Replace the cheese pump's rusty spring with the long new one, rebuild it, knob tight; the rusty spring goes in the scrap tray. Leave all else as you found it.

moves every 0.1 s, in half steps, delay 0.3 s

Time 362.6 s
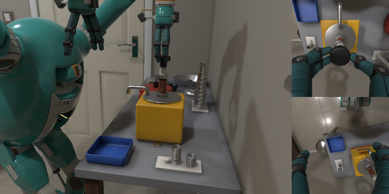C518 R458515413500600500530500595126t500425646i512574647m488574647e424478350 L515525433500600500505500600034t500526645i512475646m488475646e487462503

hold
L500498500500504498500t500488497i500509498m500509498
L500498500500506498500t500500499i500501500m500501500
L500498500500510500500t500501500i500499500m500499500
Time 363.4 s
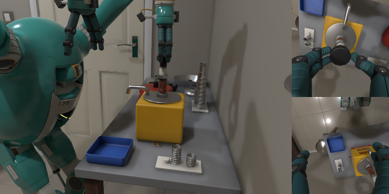C518 R458515413500600500530500595126t500425646i512574647m488574647e424478350 L515524433500600500503500600039t500529645i512473646m488473646e487462503

L500500500500596500500i500498500m500498500
L500502500502602500500
L500500500502602500500t500501500i500498500
L500500500502602500500
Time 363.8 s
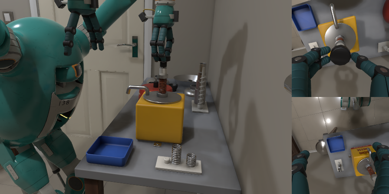C518 R458515413500600500530500595126t500425646i512574647m488574647e424478350 L515525433500600500559500580042t500531645i512472646m488471646e490465504

L500500500500602500500
L500500500500602500500e512514500
L500500500502604500500
L500500500502604500500
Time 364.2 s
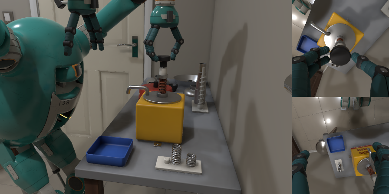C518 R458515413500600500530500595126t500425646i512574647m488574647e424478350 L515524433500600500599500517044t500531645i512470646m488470646e494469505

L500500500502602500500
L500500500502602500500
L500500500500602500500
L500500500500602500500e508512501
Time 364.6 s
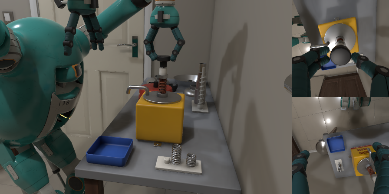C518 R458515413500600500530500595126t500425646i512574647m488574647e424478350 L515524433500600500582500443045t500531645i512470646m488470646e496473505

L500500500502602500500
L500500498502604500500
L500500500502602500500
L500502500502602500500
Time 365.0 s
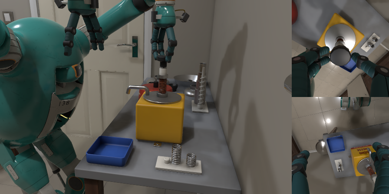C518 R458515413500600500530500595126t500425646i512574647m488574647e424478350 L515524433500600500520500402045t500531645i512470646m488470646e498476505

L500500500500602500500e506508499
L500500500500604500500
L498500500502604500500
L500502500502602500500
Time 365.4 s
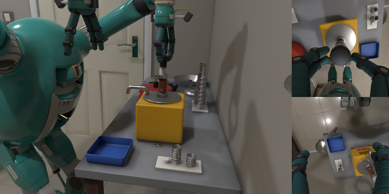C518 R458514413500600500530500595126t500425646i512574647m488574647e424478350 L515525433500600500446500416045t500531645i512470646m488470646e500479505

L500500498502594500500
L500500500502560500500
L500500500500522500500
hold
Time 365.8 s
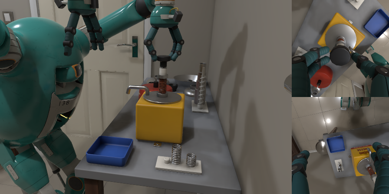C518 R458515413500600500530500595126t500425646i512574647m488574647e424478350 L515524433500600500403500475045t500531645i512470646m488470646e502482504

hold
L500500500500496500500t500497500i500504500m500504500
L500500500500494500500t500492500i500507500m500507500
L500500500500490500500t500494499i500505499m500505499
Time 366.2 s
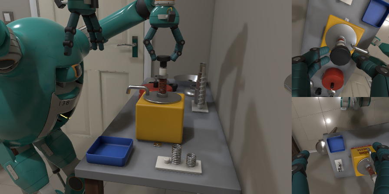C518 R458515413500600500530500595126t500425646i512574647m488574647e424478350 L515524433500600500401500485045t500531645i512470646m488470646e502483504

L500500500500484500500t500487496i500510497m500510497
L500500500500468500500t500478492i500515495m500516495
L500500500500448500500t500477492i500516495m500517495
L500498500498424500500t500476491i500518495m500518495e493484505
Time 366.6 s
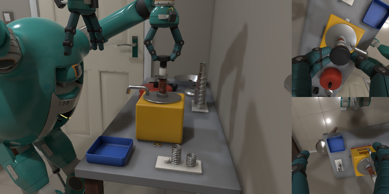C518 R458515413500600500530500595126t500425646i512574647m488574647e424478350 L515525433500600500403500477036t500528645i512475646m488474646e502483504

L500498500498406500500
L500498500498398500500
L500498500498396500500
L500498502498396500500
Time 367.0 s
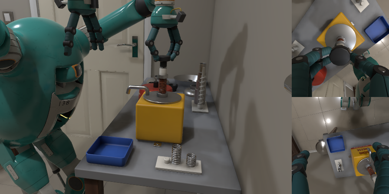C518 R458515413500600500530500595126t500425646i512574647m488574647e424478350 L515525432500600500428500431034t500526645i512475646m488475646e500480505

L500498502498396500500
L500498500498396500500e490482501
L500498502498396500500
L500498502498396500500
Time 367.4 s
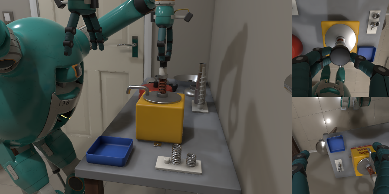C518 R458515413500600500530500595126t500425646i512574647m488574647e424478350 L515524432500600500497500400034t500526645i512476646m488475646e499477505

L500498502498396500500
L500498500498396500500
L498498500498396500500e486478500
L498498500498396498500
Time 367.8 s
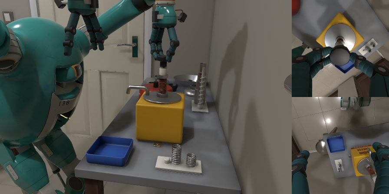C518 R458515413500600500530500595126t500425646i512574647m488574647e424478350 L515524432500600500568500427034t500526645i512476646m488476646e497474505

L498498500500396498500
L498498500500396500500
L500498500498396500500
L498498500498396498500
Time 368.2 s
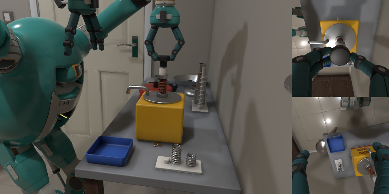C518 R458515413500600500530500595126t500425646i512574647m488574647e424478350 L515524433500600500600500496034t500527645i512476646m488476646e494470505

L498498500500396498500e479476497
L500498500500396500500
L500498500500396500500
L500498500500396498500
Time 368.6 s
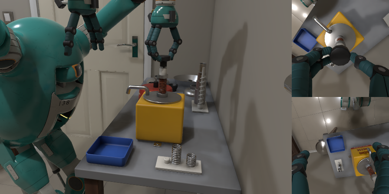C518 R458515413500600500530500595126t500425646i512574647m488574647e424478350 L515524433500600500574500567034t500527645i512476646m488476646e491466504

L500498500500404498500
L500498500500440500500
L500494500500478500500
L500494500
